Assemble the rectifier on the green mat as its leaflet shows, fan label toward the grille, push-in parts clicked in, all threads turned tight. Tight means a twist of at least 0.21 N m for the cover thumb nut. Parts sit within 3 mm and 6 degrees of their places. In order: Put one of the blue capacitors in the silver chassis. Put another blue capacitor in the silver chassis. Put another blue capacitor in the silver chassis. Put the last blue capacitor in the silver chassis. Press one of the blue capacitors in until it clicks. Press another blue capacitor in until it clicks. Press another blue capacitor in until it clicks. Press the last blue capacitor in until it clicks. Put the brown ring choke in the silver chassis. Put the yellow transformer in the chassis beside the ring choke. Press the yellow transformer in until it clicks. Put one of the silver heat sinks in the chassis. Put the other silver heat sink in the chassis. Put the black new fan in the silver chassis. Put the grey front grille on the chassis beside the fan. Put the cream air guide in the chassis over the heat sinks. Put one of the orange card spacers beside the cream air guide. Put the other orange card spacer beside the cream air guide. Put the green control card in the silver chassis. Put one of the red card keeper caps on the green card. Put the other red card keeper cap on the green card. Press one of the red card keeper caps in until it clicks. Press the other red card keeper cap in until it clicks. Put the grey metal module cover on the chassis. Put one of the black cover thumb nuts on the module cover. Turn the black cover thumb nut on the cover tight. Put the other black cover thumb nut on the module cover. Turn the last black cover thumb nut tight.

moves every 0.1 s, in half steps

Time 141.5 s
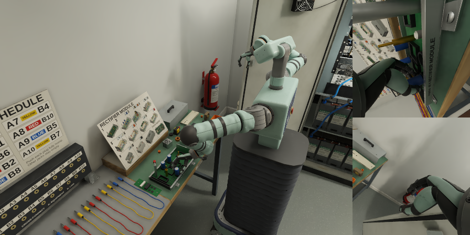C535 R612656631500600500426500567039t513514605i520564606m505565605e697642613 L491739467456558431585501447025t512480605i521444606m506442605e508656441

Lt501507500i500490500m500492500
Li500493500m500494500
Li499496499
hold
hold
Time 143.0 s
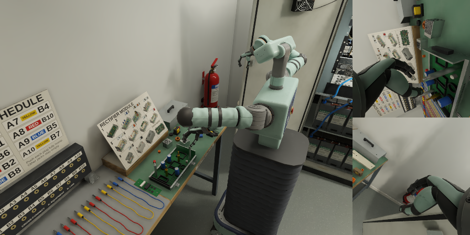C535 R612656631500600500426500567039t513514605i520564606m505565605e697642613 L507715497446563443574503433039t513487605i520436605m506436605e505645462

L561496601512530497500
L562496599513538494500
L561496597514544492500
L559502595516546489500
L557508596517550487500
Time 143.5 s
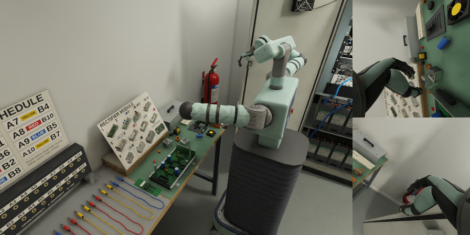C535 R612656631500600500426500567039t513514605i520564606m505565605e697642613 L525715529435572477543510410038t513486605i520436605m506436605e507649481

L551528589517552487500
L546550578514552485500
L533566557511546486500e507518517
L521572536509538489500e506518513
L512562519506526492500e504522507
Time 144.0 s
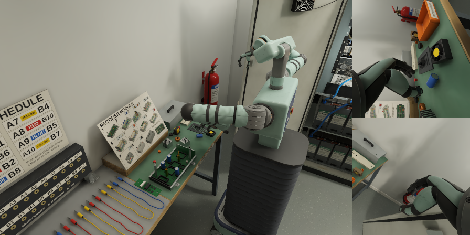C535 R612656632500600500426500567039t513514605i520564606m505565605e697642613 L534731547441580510506517402038t513486605i520436605m506436605e509655487

L507546508503514495500e504522505
L502524501
hold
hold
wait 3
L501498496
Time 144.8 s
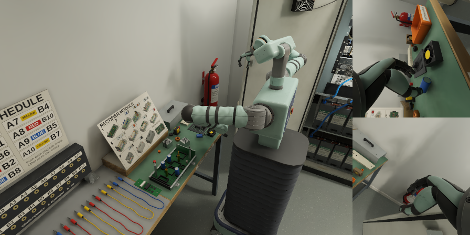C535 R612656631500600500426500567039t513514605i520564606m505565605e697642613 L535736548442581513502517402038t513486605i520436605m506436605e510658488

hold
hold
hold
L493518498502502499500t500498499m500501500
L487536500t500493499i500502500m500503499
L488538501500502500500t500499500i501500500m500501500e506518505
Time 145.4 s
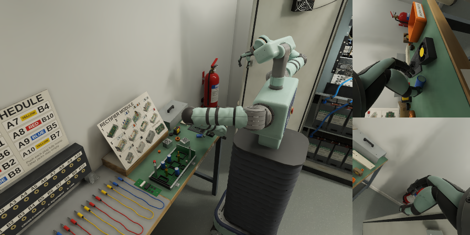C535 R612656631500600500426500567039t513514605i520564606m505565605e697642613 L533741548443581514501518402033t513482604i520436605m506437605e510661487

L490530501t500496500i500502500m500502500e505508509
L496516499500502500500t500502500i500501500m500500501e503506503
hold
hold
hold
Lt500498500i500502500m500504499
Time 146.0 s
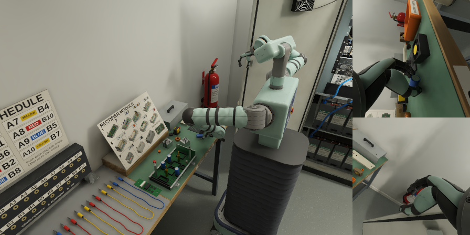C535 R612656631500600500426500567039t513514605i520564606m505565605e697642613 L532745549443581514500517402033t513483604i520437605m506437606e511663488

Lt500496500i500504500m500506499
Li500504500
Lt500496500i500504500m500505500
Lt500497500i500504500m500504500
Lt500497500i500504500m500504500
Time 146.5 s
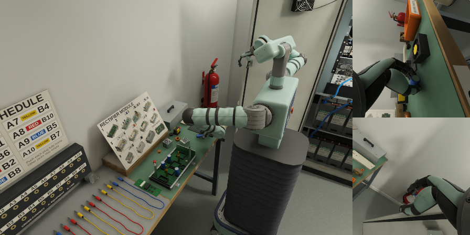C535 R612656631500600500426500567039t513514605i520564606m505565605e697642613 L532745549443581514500518402022t513479604i520444605m506445605e511663488

Lt500501500i500504500m500499500
Li500504500m500499500
Lt500499500i500499500m500501500
Lt501493499i500501499m500504499
Lt501489498i499503499m500505499
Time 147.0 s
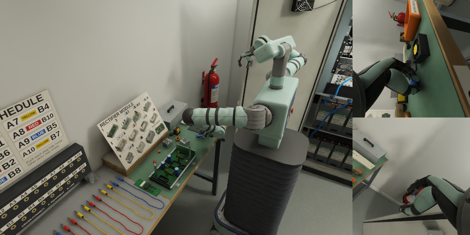C535 R612656631500600500426500567039t513514605i520564606m505565605e697642613 L532745549443581514500518402020t513478604i520445605m506445605e511663488

hold
L499492498i499505499m499505498
L499468498m499506498
L501440496499502502500t500491498e490452495
L499410488492514509500e490410495
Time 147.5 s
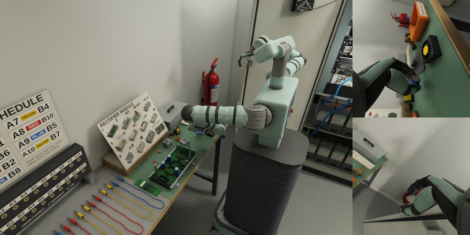C535 R612656631500600500426500567039t513514605i520564606m505565605e697642613 L532736548442580514498516401019t513478604i520446605m505446605e510658487

L494390481484528517500t500489497e495370491
L490388472474540526500e510346491
L487394464468546532500e528332483
L482414453460546535500
L477436444454544534500e547374470
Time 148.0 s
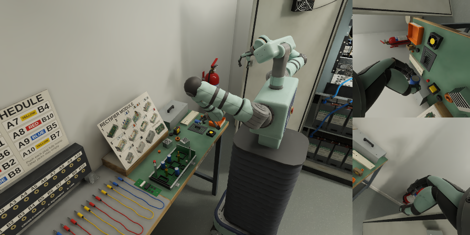C535 R612656631500600500426500567039t513514605i520564606m505565605e697642613 L528709539428567519460482410019t513477604i520446605m505446605e514618483

L474458439451540533500e540408465
L471474438449538532500e533434470
L472486439446538530500e532448487
L474494441444536531500e534456509
L477498444444534529500e539462526
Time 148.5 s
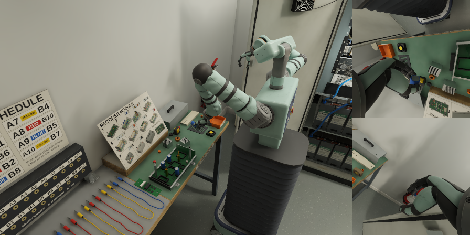C535 R612656631500600500426500567039t513514605i520564606m505565605e697642613 L520704523417553517446432450019t513477604i520446605m505446605e523600477

L479500448441534527500e537470535
L477500450441534527500e538478545
L477498450441532527500e533484549
L479500448441532526500e521498542
R501496496 L479500448440532524500e508510533
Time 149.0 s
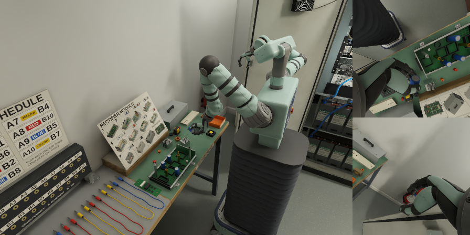C535 R612656632500600500426500567039t513514605i520564606m505565605e697642613 L514704510411542519459409511019t513477604i520446605m505446605e531595486

L477500448440532522500e498518528
L477500448440532522500e488526524
L476500447439534520500e478534517
L476502445437534518500e466542506
L474506441438534516500e454554493
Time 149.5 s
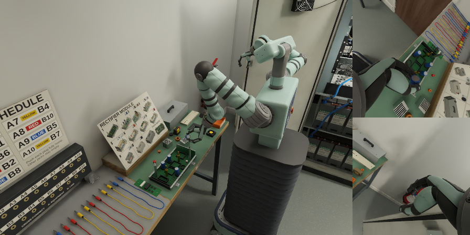C535 R612656632500600500426500567039t513514605i520564606m505565605e697642613 L508704497411539524487428569019t512477604i520446605m505446605e526602490

L474512439437534512500e445566476
L472520439436534510500e440582465
L472534439438534508500e437594454
L476554447438534503500e445608462
Re502500499 L481576458441532498500e457618473
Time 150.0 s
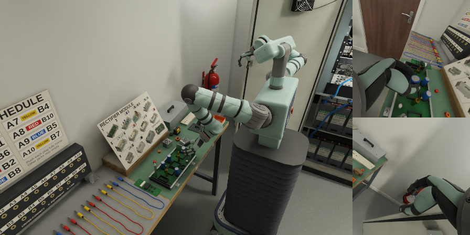C535 R612656631500600500426500567039t513514605i520564606m505565605e697642613 L501715482418550526518479596019t512477604i520446605m505446605e511625480

L487586470451526498500e467620474
L492584481466520497500e477612465
L499570490483510499500e487594464
L502550493e495568468
L503526495e498536480
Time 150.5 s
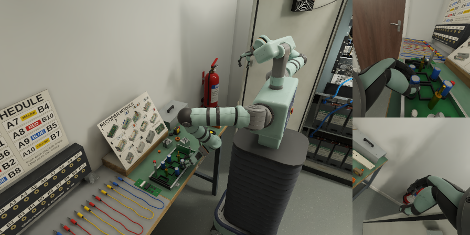C535 R612656631500600500426500567039t513514605i520564606m505565605e697642613 L499734478421557524529500596019t512477604i520446605m505446605e506652471

hold
hold
hold
hold
L502500499496500501500
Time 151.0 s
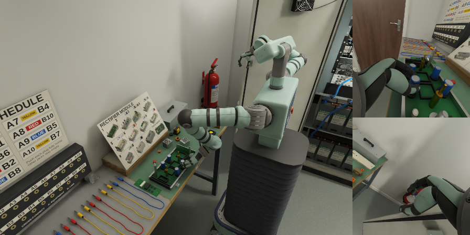C535 R612656631500600500426500567039t513514605i520564606m505565605e697642613 L499734478421557524529500596019t512477604i520446605m505446605e505653470

L502502501494500502500e501512502
L502504501496500499500e500518487
L502506499e500516485
L501506498e500510492
L501506498e501510498
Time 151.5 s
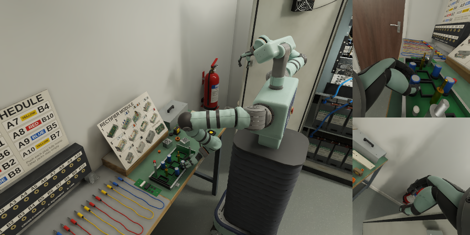C535 R612656631500600500426500567039t513514605i520564606m505565605e697642613 L500736479421558522529502596019t513477604i520446605m505446605e506656469

Lt499490498
hold
hold
L499500498t499493498i500504499m500505498
Lt500498499i500501499m500502499
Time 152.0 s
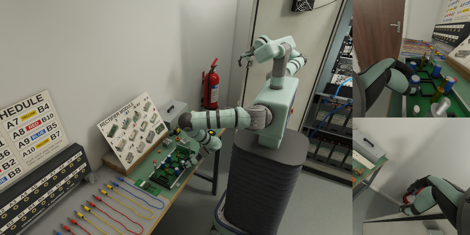C535 R612656631500600500426500567039t513514605i520564606m505565605e697642613 L500737479421558522529502596019t512477604i520446605m505445605e506657469

Lt500501500i500499500m500499500
Lt500501500i500498500
Lt500502500i500498500m500498500
Lt500502500i500497500m500497500
Lt500505500i500494500m500493500
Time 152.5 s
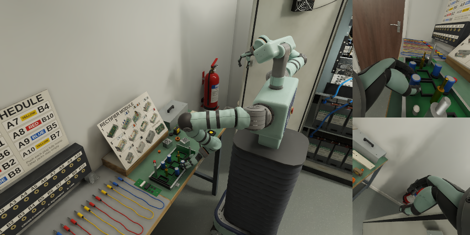C535 R612656632500600500426500567039t513514605i520564606m505565605e697642613 L500737479422558522529502596025t512480604i520442605m505442605e506657469

Lt500507500i500492500m500492500
hold
Lt500503500
hold
hold
L503496497
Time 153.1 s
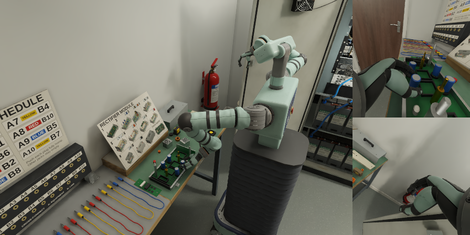C535 R612656631500600500426500567039t513514605i520564606m505565605e697642613 L500737479422558522529502596038t512486604i520435605m505435605e506657469

L511484495502492499500
L517472495505482494500
L514476498509462487500
L505484503516442483500
L499488504517434480500
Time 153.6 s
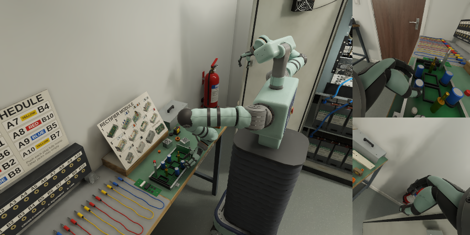C535 R612656631500600500426500567039t513514605i520564606m505565605e697642613 L502732478424565501494492600039t512486604i520435605m505435605e505651468

L499490502519434480500
L496490501520432482500
L496490501520432484500e500486465
L496490501520432484500e501492460
L494492502519432486500
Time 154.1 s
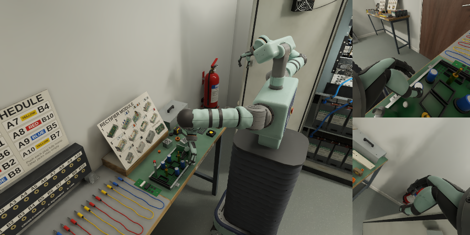C535 R612656631500600500426500567039t513514605i520564606m505565605e697642613 L502730478446579470433482572039t512486604i520435605m505435605e505645458

L494492500519432488500
L494492500520438490500
L498494499513462494500
hold
hold
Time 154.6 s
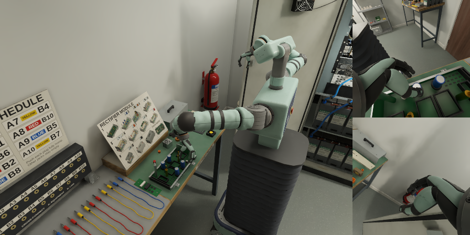C535 R612656631500600500426500567039t513514605i520564606m505565605e697642613 L502730478464585463411480541039t512486604i520435605m505435605e506644451

hold
hold
hold
hold
L501500498
hold
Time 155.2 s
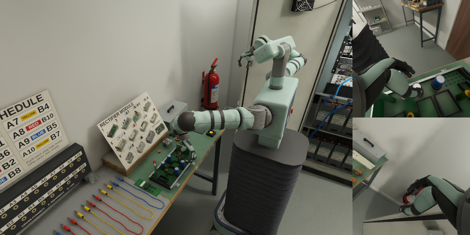C535 R612656631500600500426500567039t513514605i520564606m505565605e697642613 L502730478463585463411480541039t512486604i520435605m505435605e506644451

L502498499
hold
L501496498502494499500t500496500i500502500m500503500
L498494499510470497500t500494500i500504500m500505500
L496494499517444495500i500504500m500505500
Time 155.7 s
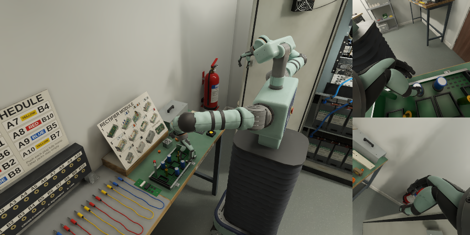C535 R612656632500600500426500567039t513514605i520564606m505565605e697642613 L502730479470587462406479526031t512482604i520438605m505438605e506644450

L495494497519432494500t500495500i500504500m500505500
L493494496522432496500t500496500i500504500m500505500
L493492496522432498500t500496500i500504500m500505500
L494492495521430500500t500496500i500504500m500505500
L497494497520430503500t500496500i500504500m500505500
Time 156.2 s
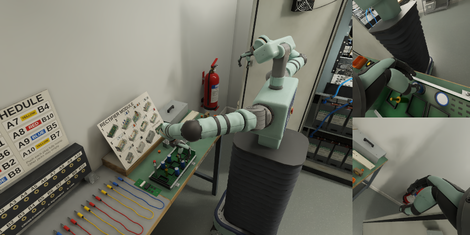C535 R612656631500600500426500567039t513514605i520564606m505565605e697642613 L501729479496595469411483458019t513476605i520444605m505446606e510644435

L497494497520430503500t500496500i500504500m500505500e525488443
L497492497520430505500t500496500i500504500m500506500
L497492497519432507500t500496500i500504500m500506500
L496494495517432510500t500495500i500504500m500506500
L497494497518432511500t500495500i500504500m500506500
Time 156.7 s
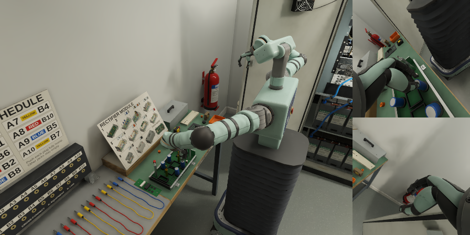C535 R612656631500600500426500567039t513514605i520564606m505565605e697642613 L499727479505599487458490410005t513470605i520450605m505455606e519640419

L498492499516438512500t500495500i500504500
L498492499512446511500t500495500i500505500
L499498498509460508500t500495500i500505500
L498504501506476505500i500505500
L498504501503488503500t500496498i499501499m500503498
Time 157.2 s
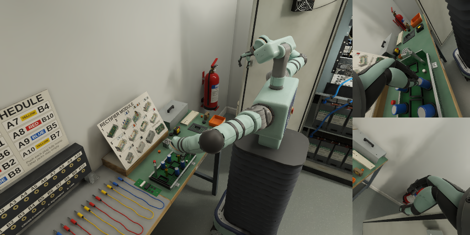C535 R612656631500600500426500567039t513514605i520564606m505565605e697642613 L498728479500600496496496400000t513465605i520456606m505457606e526638410

Lt500493498i499502499m500504498
Lt500495498m500503498
hold
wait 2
L502496501
hold
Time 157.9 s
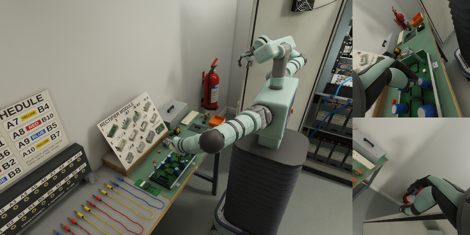C535 R612656631500600500426500567039t513514605i520564606m505565605e697642613 L498728479500600497496497400000t513464604i520456605m506458605e526638410

hold
hold
L504504501
L504510501
L502512501
L502512499
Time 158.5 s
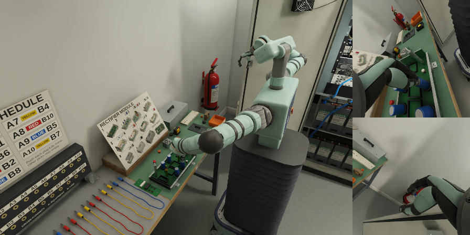C535 R612656631500600500426500567039t513514605i520564606m505565605e697642613 L499730479500600497496497400000t513464604i520456605m506458605e525639411

L501514498m499502499
L501514498e492502509
L501516498t500491497i499504499m499504498
L501522498t501487495i499506498m499506497
L501528498
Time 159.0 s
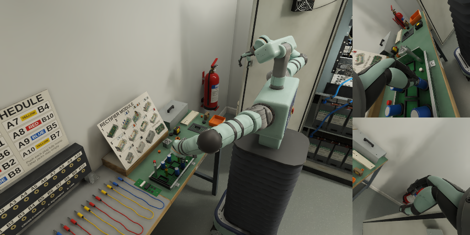C535 R613656631500600500426500567039t513514605i520564606m505565605e697642613 L499733479500600497496497400000t513463604i520457605m505459605e524640412

L499526498
L499528498
hold
hold
L498510499
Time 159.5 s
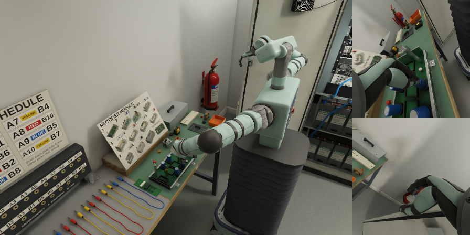C535 R613656631500600500426500567039t513514605i520564606m505565605e697642613 L499733479499600497496497400000t513463604i520458605m504460604e524640412

L497494497
L490478488
L484466475
L477474457i498504498
L470488446
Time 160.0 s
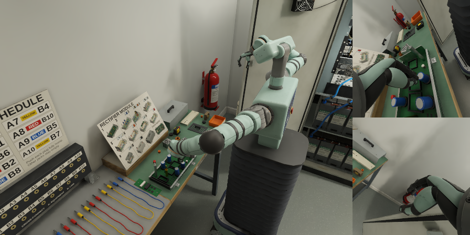C535 R612656631500600500426500567039t513514605i520564606m505565605e697642613 L495729474500600497496497400000t513462604i520457605m504460604e527638409

L471500452
L478508467i499505498
L487512483
L496512495t500497499i500502499m501501499
L504512499t500498500i499501500m501501500
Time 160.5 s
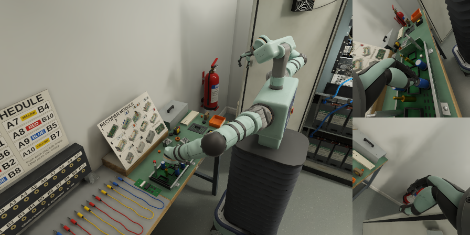C535 R612656631500600500426500567039t513514605i520564606m505565605e697642613 L490731466500600497496497400000t513462604i520457605m504459605e528639408

L506514500
L506518498t500497499i500501500
L501522498t500494498i500502499m500503498
L499528498t501491497i499503499m499504498
L499526498t501490496
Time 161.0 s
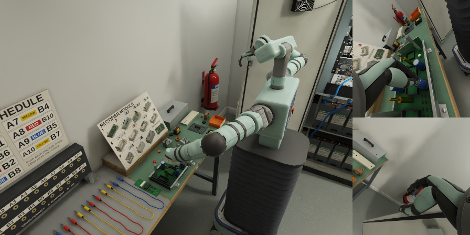C535 R613656631500600500426500567039t513514605i520564606m505565605e697642613 L491733467499600497496497400000t513463605i520457605m505459605e527641409

L499528498
Li499503498m500504498
Lt501489496i499504498
Lt502487495m500505497
L497524497
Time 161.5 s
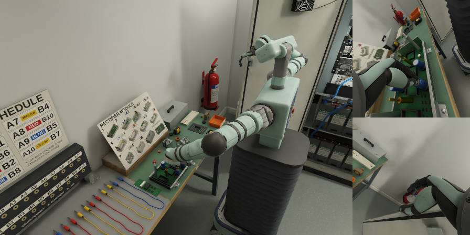C535 R613656631500600500426500567039t513514605i520564606m505565605e697642613 L491733467499600497496497400000t513463604i520457605m505460605e527641409

L497510497
L494494500
L476478511
L458468527t501489496
L437474541
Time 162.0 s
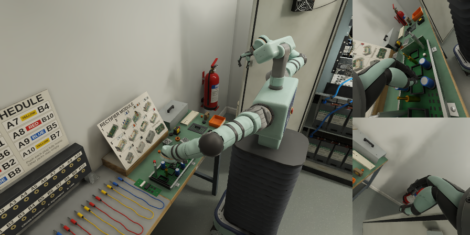C535 R612656631500600500426500567039t513514605i520564606m505565605e697642613 L486730469500600497496497400000t513461604i520456605m505460604e525641410

L423488551
L432500545t501491496m500504498
L451508531i499505498e476538532
L475510516
L494512502t500497499i500502500m500501500
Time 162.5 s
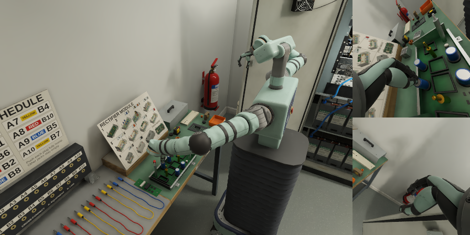C535 R612656632500600500426500567039t513514605i520564606m505565605e697642613 L470731479501600496496496400000t514462604i520456605m506460605e517649420

L504512499t499498499
L506514498t500498499i500501500m499500500e501518498
L504520499t500498499e498524501
L499526498e499522502
L498528494t500494498i499501499m500501500e499520502
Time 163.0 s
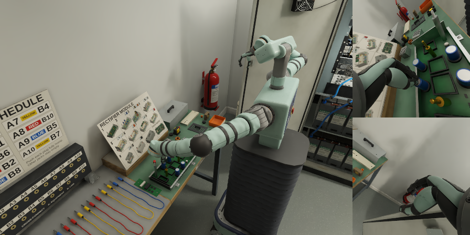C535 R613656632500600500426500567039t513514605i520564606m505565605e697642613 L471733480500600497496497400000t514463604i520457605m505459605e517652420

L498530494t501490496i499504498m500503498e499524502
L500528494t501488496i498505498m500505498
hold
Lm500504498
Lt501489496
L498524494t501491496i499504498m500502498
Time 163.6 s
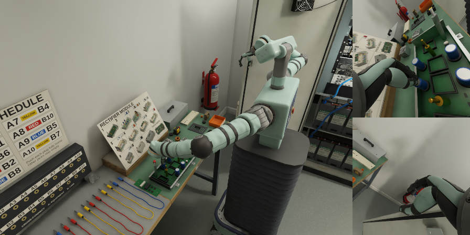C535 R613656631500600500426500567039t513514605i520564606m505565605e697642613 L471733480499600497496497400000t513463604i519457605m505461604e517654420

L498512494
L501496498t501490496m499503498
L508480506t500489496i499505498m499504498
L516466520
L530472539
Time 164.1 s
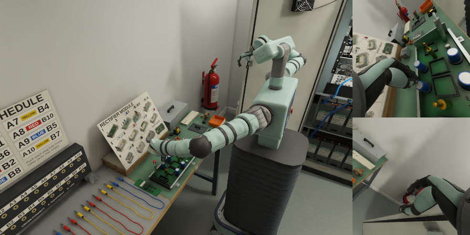C535 R611656631500600500426500567039t513514605i520564606m505565605e697642613 L472730482500600497496497400000t513461604i520456605m505460604e518651419

L540488551
L534500546
L522506533
L511510516
L503512503t500497499i499502500m500501500
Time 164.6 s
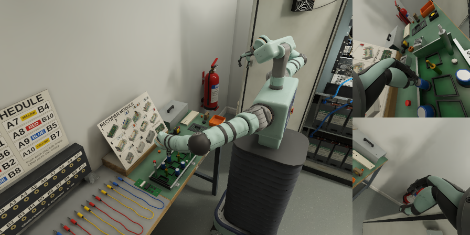C535 R612656631500600500426500567039t513514605i520564606m505565605e697642613 L479730492500600496496496400000t513461604i520456605m505460604e516651422

L501514498t500498500
L501514496t499499499i500502499m499500500
L501520496t499499499i500502499
L499524496t500496498i499503499m500501499e495508510
L498528494t500488496i498506498m500505498
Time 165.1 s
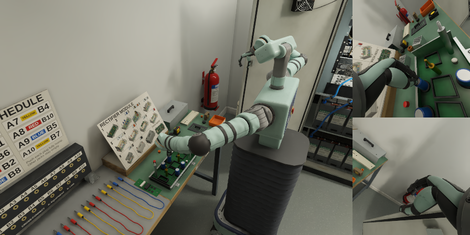C535 R613656631500600500426500567039t513514605i520564606m505565605e697642613 L479732493499600497496497400000t514462604i520455606m504459604e516652423

L498532492
L498528492m500504498
Lt500492497i499505498m500502499
hold
hold
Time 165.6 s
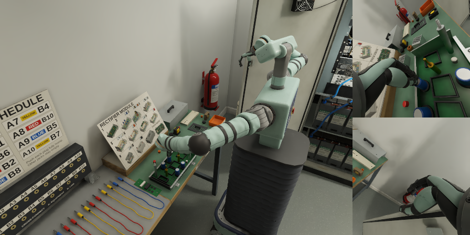C535 R613656631500600500426500567039t513514605i520564606m505565605e697642613 L479733493499600497496497400000t514461604i520456605m505461604e515653423

L498512494t500496498i499502499m500499500
L499496496t499509501i501492501m501488502
L501482510499500498500t499523501i501481501m501480501
L507470531501496498500t499527500i501482500m501478500
L517474566500492494500i499484499m500481500
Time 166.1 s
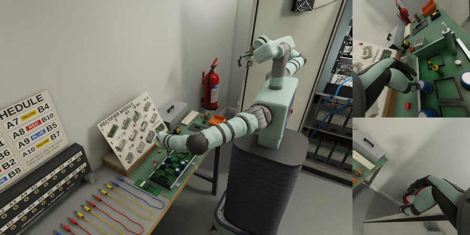C535 R611656631500600500426500567039t513514605i520564606m505565605e697642613 L479730496501600497497497400025t513479605i521441606m505443605e515651424

L525484595500488487500t500510499
L525492607503484482500e469504572
L524498610505480482500
L523500608505480482500
L524500603505482482500
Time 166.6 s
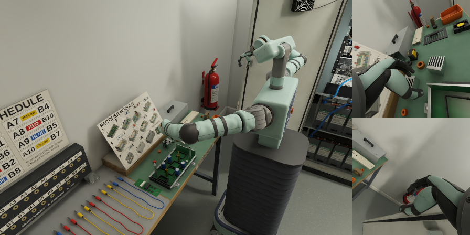C535 R612656632500600500426500567039t513514605i520564606m505565605e697642613 L485729525517599501513499401045t513489604i520432605m505432605e507652443

L522506589504484486500
L519516574504488491500
L512524549505494494500
L507528525504496499500
L502516508e500508515
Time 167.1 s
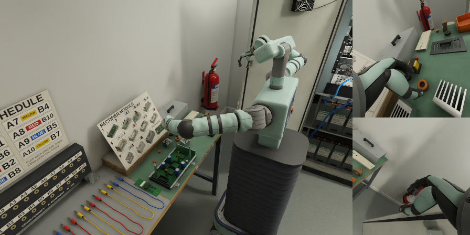C535 R612656632500600500426500567039t513514605i520564606m505565605e697642613 L489734543525597506522500402045t513489604i520432605m505432605e506659457

L502504499
L501498498500500500500
hold
hold
L501498498
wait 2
